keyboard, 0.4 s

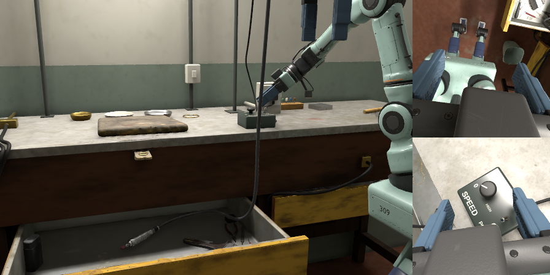R 191 176 1309, -75 66 3, 9 6 99, 82. L 231 -26 781, 0 100 0, -30 0 95, 94. Camera 599, 0 23 97, 100 0 0

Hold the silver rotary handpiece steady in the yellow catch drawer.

R> a78 r4 s41 k14 e12 j6 x15
